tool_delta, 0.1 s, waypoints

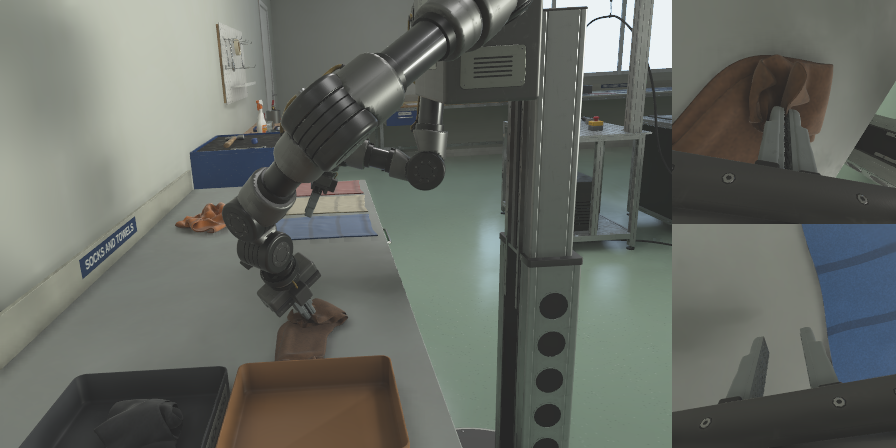R -99 396 1560, -42 91 -1, -4 -1 100, 32. L -83 461 1017, 26 81 53, 71 -53 46, 3. Base. Camera 1321, -1 27 96, 100 5 0

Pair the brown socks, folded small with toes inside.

R500500500501500499500 L497490504497500500497 B500500501
